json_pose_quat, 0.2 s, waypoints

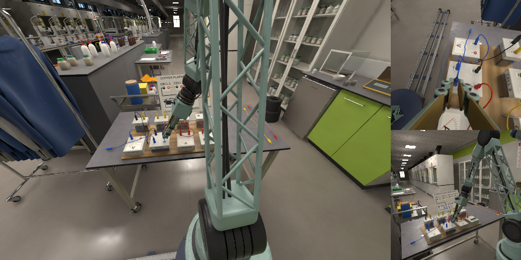R 518 -224 143, 35 35 -87, 70 -71 -1, 12. Base. Camera 31 141 645, 46 -62 -63, -80 -60 0
{"arm": {"position": [0.518, -0.224, 0.143], "rotation": [0.101, -0.894, -0.365, -0.238], "gripper": 0.012}, "base": [0.000, 0.000, 0.000]}

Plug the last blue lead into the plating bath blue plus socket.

{"arm": {"position": [0.518, -0.224, 0.139], "rotation": [0.098, -0.893, -0.366, -0.244], "gripper": 0.000}}
